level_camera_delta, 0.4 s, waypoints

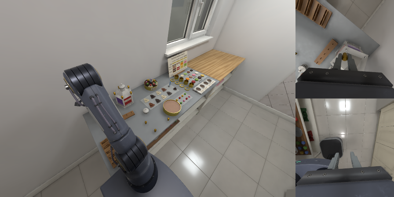R 453 482 -85, 0 100 0, 68 0 -73, 35. L -396 591 469, 1 100 1, -94 1 34, 18. Base. Head 47 46. Camera 796, 0 72 69, 100 0 0

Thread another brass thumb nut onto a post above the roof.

R500500500500500500500 L492516499500486501497 B500500500 E499500
